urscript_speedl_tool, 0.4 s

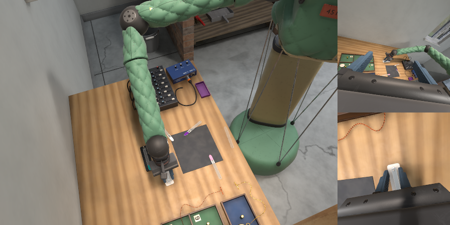R -82 1043 344, 12 95 -28, -93 0 -38, 26. L 380 464 179, -93 32 19, 9 -29 95, 110. Camera 1896, -6 83 55, 100 8 0

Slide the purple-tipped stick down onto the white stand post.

speedl(in_tool([-0.072, -0.098, -0.118, 0.25, 0.12, -0.67]), a=5) # right
rq_move(195) # right
speedl(in_tool([0.000, 0.002, -0.002, 0.01, 0.00, 0.00]), a=5) # left
rq_move(0) # left
